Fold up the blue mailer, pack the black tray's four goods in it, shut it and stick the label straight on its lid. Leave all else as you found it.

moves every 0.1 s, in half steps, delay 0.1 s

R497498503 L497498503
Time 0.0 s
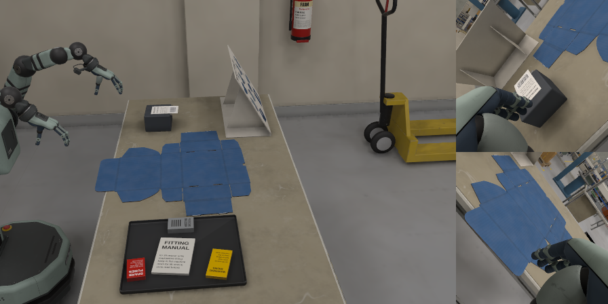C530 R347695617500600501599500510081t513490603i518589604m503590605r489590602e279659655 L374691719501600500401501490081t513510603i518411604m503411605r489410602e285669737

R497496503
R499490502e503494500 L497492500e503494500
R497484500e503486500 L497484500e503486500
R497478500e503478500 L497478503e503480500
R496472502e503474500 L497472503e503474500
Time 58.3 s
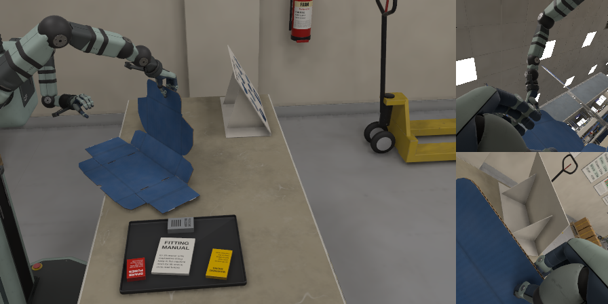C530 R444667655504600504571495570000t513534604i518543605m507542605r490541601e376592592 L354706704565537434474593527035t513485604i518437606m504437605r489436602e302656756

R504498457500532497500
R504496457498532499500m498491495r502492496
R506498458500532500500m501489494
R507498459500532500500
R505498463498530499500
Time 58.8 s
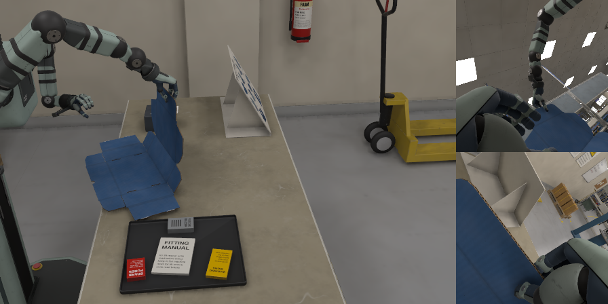C530 R446667644505600503589494546000t512534604i518543605m503543606r491542602e373588590 L353706704565537434474593527035t513485604i518437606m504437605r489436602e302656756

R502498466498528499500
R500498469500524500500
R499496473501520498500
R499498479501514498500
R497500485500510500500
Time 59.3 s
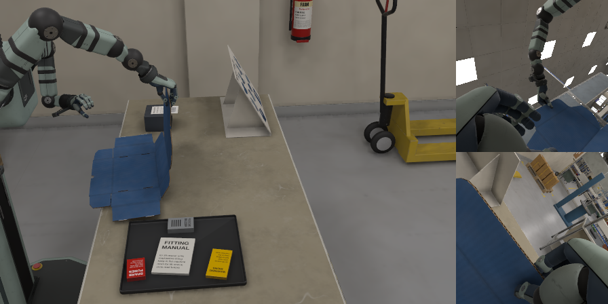C530 R447667636506600502597494525000t512534604i518543605m504543606r491542602e371586591 L354706704565537434474593527035t513485604i518437606m504437605r489436602e302656756

hold
R497498497
hold
hold
R498498496500508500500
R498498493500514500500
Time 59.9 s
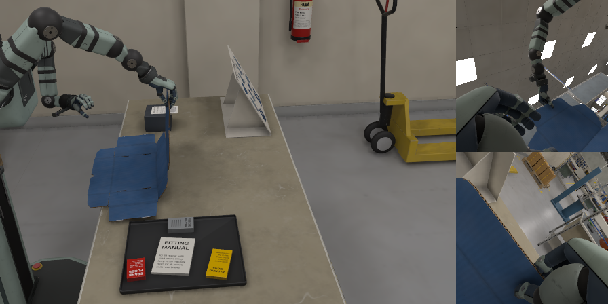C530 R447667635506600501598494521000t512534604i518543605m504543606r491542602e371586591 L354706704565537434474593527035t513485604i518437606m504437605r489436602e302656756

R499498494498514499500
R498500496498510499500
R497506497500506500500
R498508496
R498504496t504536477r500492495
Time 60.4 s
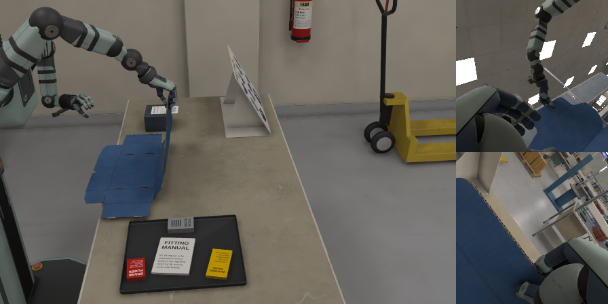C530 R447668634506600500599494512000t512534604i518543605m504543606r491542602e371586593 L353706704565537434474593527035t513485604i518437606m504437605r489436602e302656756

hold
hold
hold
hold
Rt502528485i498480489m500492495r501494497 L504514454
Rt500510496i499493497m500497498r501498499 L510530412500502500500
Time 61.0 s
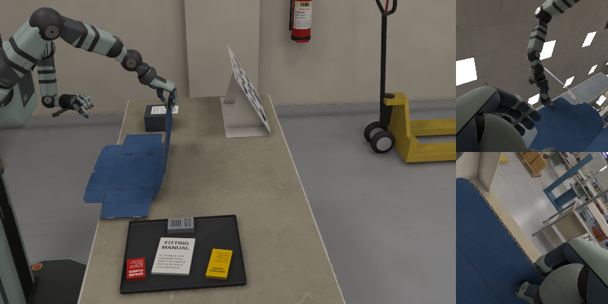C530 R447668634506600500599494512000t513534604i518543605m504543606r489542602e371587593 L354706704565537434474593527035t513485604i518437606m504437605r489436602e302656756

Rt500499500i500501500m500501500r500501500 L513534399
L513534399
Ri500501500m500501500r500501500 L510534400502504501500
R498496499t500500499m500501500r500501500 L510536400e511562470
R500472497t500498500i500503500m500503500r500503500 L512536401e509566464
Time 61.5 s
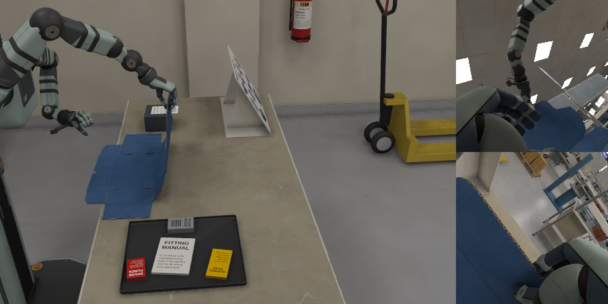C530 R447668634506600500599495512001t513531605i518545606m504544606r489544602e371587593 L357715678564537432474593527035t513485604i518437606m504437605r489436602e305669752

R503446497t500494499i500507499m500507499r500507500 L510536402501502498500e514568457
R504434495t500491500i500509499m500510499r500508500 L510538402e519570451
R505438488t500490500i500511500m500511500r501509500 L509544404502502501500e519570443
R508458455t500490500i500511500m500511500r501510500 L504556413e513568433
R513480418t500492500i500509500m500509500r500510500 L503562424500502500500e506562430
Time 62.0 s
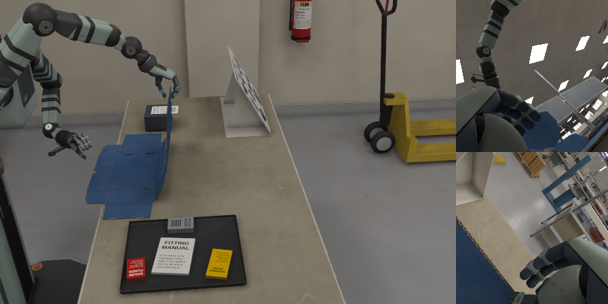C530 R448656633506600500599494512019t512523604i518554605m504554605r489552602e367583592 L361727651563537432475593528035t513485604i518437606m504437605r489436602e308689738

R514494398t500495500i500505500r500508500 L500540453e501536454
R511502392 L498512483
R499510398501494498500
R481518407501488498500
R453532425501478498500
